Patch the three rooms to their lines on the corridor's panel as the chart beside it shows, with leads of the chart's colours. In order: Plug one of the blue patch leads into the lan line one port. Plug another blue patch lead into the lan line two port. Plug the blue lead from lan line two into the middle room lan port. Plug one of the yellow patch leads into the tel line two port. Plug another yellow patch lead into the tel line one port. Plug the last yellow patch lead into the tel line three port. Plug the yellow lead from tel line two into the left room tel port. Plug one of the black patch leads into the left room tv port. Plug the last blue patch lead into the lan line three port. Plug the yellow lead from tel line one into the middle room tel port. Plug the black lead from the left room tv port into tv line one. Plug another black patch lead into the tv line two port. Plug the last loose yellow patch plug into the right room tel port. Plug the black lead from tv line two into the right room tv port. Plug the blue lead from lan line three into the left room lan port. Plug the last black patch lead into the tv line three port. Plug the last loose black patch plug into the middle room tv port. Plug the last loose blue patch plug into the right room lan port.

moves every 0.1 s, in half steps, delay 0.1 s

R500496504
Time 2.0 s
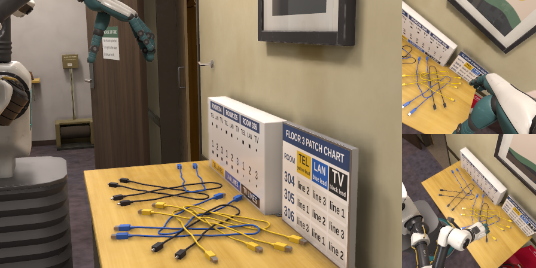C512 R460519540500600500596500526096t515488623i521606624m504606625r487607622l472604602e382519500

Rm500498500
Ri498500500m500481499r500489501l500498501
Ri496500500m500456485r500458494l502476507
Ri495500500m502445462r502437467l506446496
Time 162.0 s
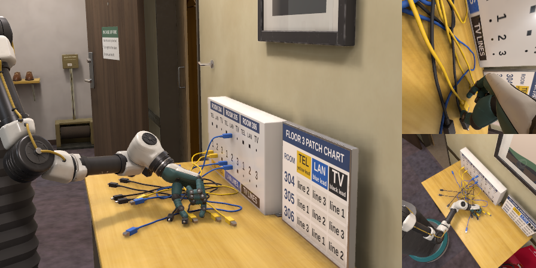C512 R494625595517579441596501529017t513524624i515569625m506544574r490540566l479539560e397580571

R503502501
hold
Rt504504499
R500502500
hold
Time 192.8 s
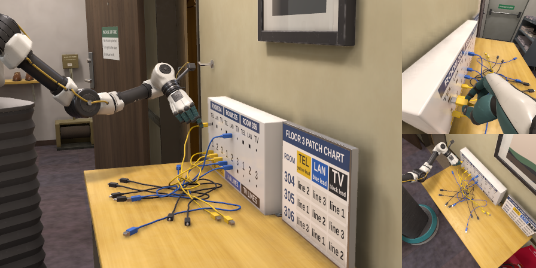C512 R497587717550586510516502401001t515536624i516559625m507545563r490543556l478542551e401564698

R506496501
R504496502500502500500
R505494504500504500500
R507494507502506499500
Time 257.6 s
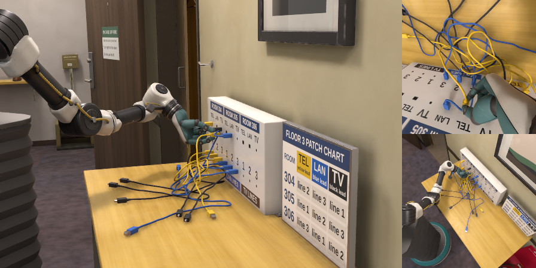C512 R506589677594505465497600504000t515536623i516558625m507545563r490542556l478542551e413568639

R464494494502512499500t505539478i508462476
R461496494500512500500t505538479i508462477
R459496495500512500500t506536481i508464479
R459496495500510500500t506534483i507465480
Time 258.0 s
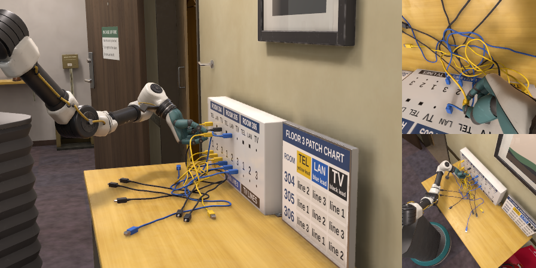C512 R500589676591505459497600505000t514537623i516558625m507545563r490543556l478542551e410569639

R461496494500510500500t506532484i507467482
R461498494500510500500t505530486i506469484
R462496495502512499500t505528487i506471485
R462496495499510498500t505526488i506472486
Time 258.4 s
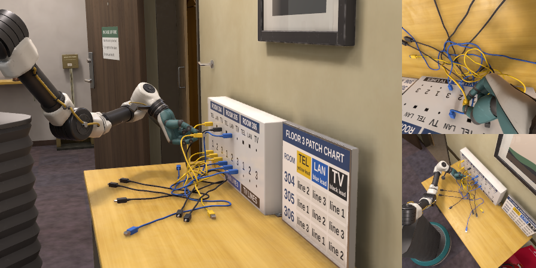C512 R492589675588505453497600505000t514537623i516558625m507545563r490543556l478542551e406571640

R460496496500510500500t505525489i505473487
R463498497500510500500
R477496498
R489498497
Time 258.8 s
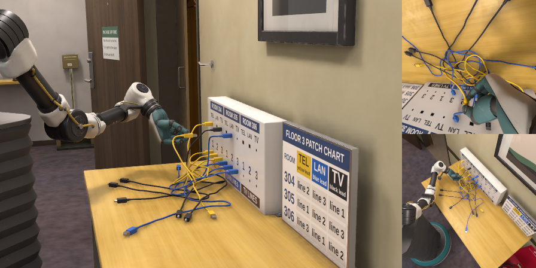C512 R485589674584505447498600506000t514537623i516558625m507545563r490543556l478542551e402572641

hold
Rt504527488i505471486
hold
hold
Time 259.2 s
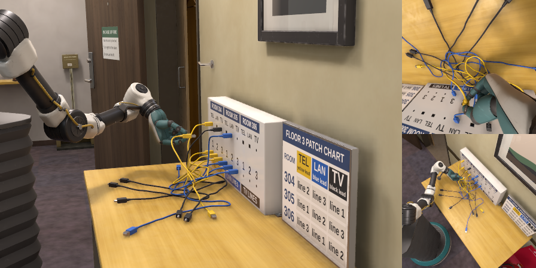C512 R484589674584505446498600505000t514537623i516558625m507545563r490543556l478542551e401572641

hold
R496496498t504525489i504473487
hold
R496496498t504524490i504474488
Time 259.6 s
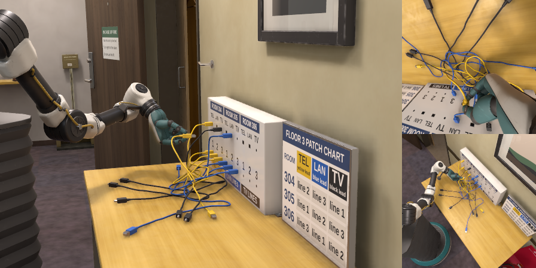C512 R484589674584505446498600505000t514537623i517558625m507545563r490543556l478542551e401572641

hold
hold
R509478499503496501500t504523490i504475488
R523460502507492500500
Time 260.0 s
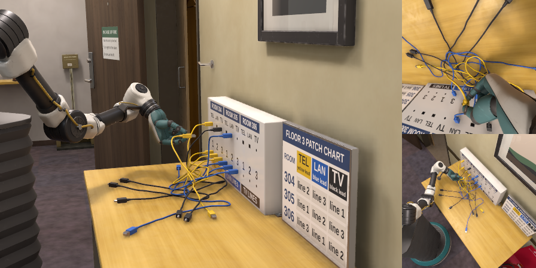C512 R484588674584505447498600505000t514537623i516558625m507545563r490543556l478542551e401572640

R540452504512486500500
R554458504513482499500t505525489i504473487
R563472503514478500500t505526489i504472486
R564488505514478500500
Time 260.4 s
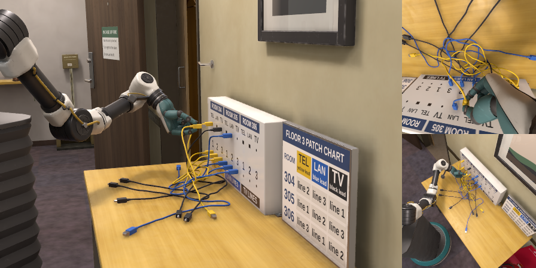C512 R494581675589509456497599513000t514537623i516558625m507545563r490543556l478542551e406571639

R554508504510484501500
R540522504
R521528503503498501500
R508524502i505473487
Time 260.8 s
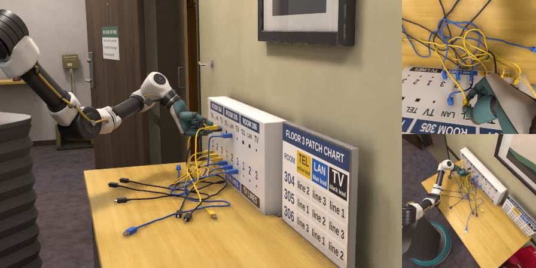C512 R505584676593512465495598519000t514536623i516558625m507545563r490543556l478542551e412570636

R500516500
R497508499
hold
hold
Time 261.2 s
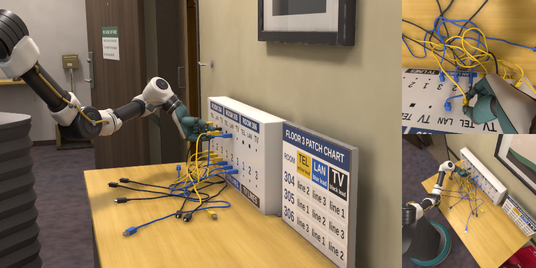C512 R506587677593512465495598520000t514537623i517558625m507545563r490543556l478542551e413570636

hold
Rt504525489
hold
R498496501497498499500
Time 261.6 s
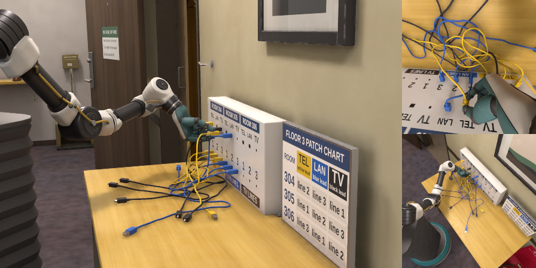C512 R506588677593512465495598520000t514537623i517558625m507545563r490543556l478542551e413570636

R504496507492496498500
R506496510491496496500
R507496507
R507496503
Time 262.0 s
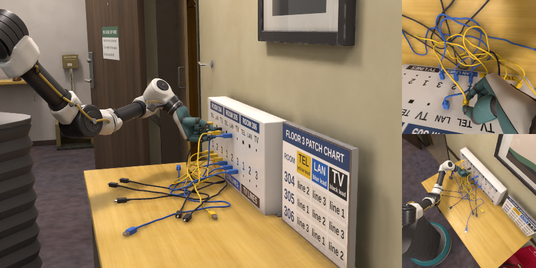C512 R507587678594509467496599515000t514537623i517558625m507545563r490543556l478542551e413569637

R507496500
R510494501
R510494501500502500500
R510492501499502503500
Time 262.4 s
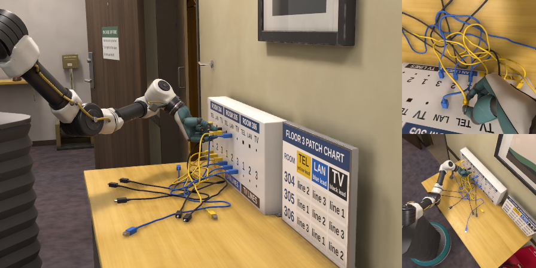C512 R508588679594509467495599515000t514537623i517558625m507545563r490543556l478542551e414568638

R512492500
R512492500501502502500
R513492499501502502500
hold
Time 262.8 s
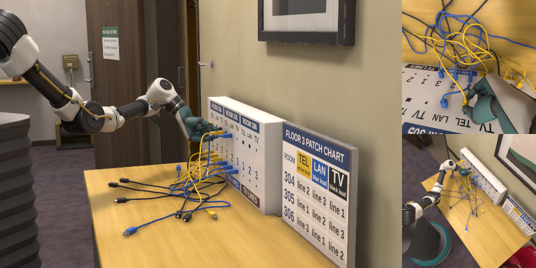C512 R509588679594511467493599514000t514537623i517558625m507545563r490543556l478542551e415567639

hold
hold
R504494500
R496496498500500500500
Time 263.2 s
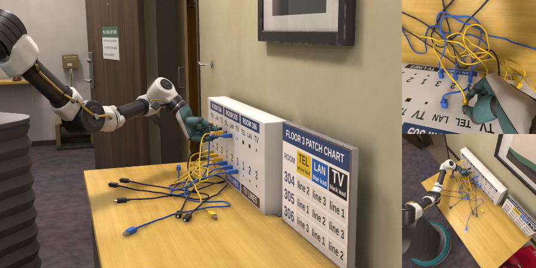C512 R509588679594512467492599514000t515537623i517558625m507545563r490543556l478542551e415567639

R491496496
R486496497
R483496496
R483496496
